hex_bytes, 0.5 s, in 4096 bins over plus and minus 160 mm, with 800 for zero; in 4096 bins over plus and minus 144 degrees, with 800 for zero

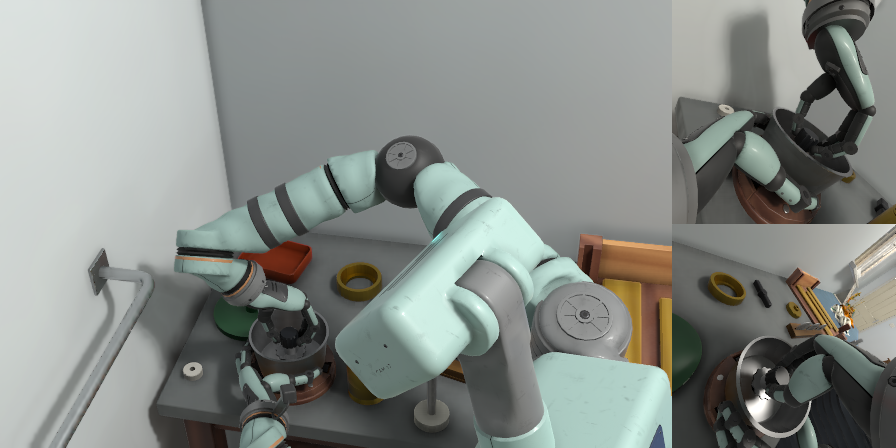R -120 996 1012, 0 100 -1, 100 0 9, 20, tips 14 23 104, 17 56 105, 3 54 105. L -125 1026 1000, 56 17 81, 82 0 -57, 81, tips 13 13 101, 18 -98 99, 4 -96 101. Base. Camera 1072, -3 62 79, 100 5 0

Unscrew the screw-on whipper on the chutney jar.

8008027FE7FD7FE4A9F0E7EA8067FA8008008008008008008008007FB800800800003800800800800800800800800800800800800
